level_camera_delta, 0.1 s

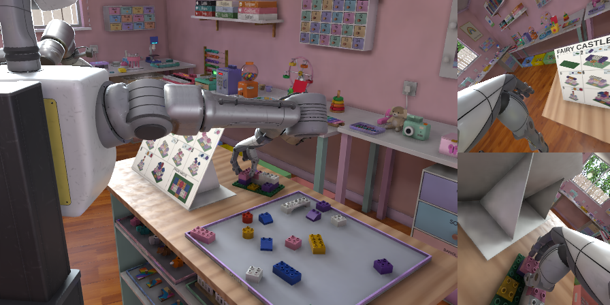R 57 586 1337, 0 100 0, -81 0 58, 35, tips 14 24 133, 25 75 135, 6 75 134, -11 46 61. L -463 319 1333, 0 100 0, -10 0 -99, 104, tips 9 10 133, 25 -112 135, 6 -113 135, -11 -113 131. Base. Camera 634, 0 36 93, 100 0 0

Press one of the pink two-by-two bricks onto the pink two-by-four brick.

R501477497500500500520t498491500i500511500m500511501r500499506 L500500500500500500500 B500500500
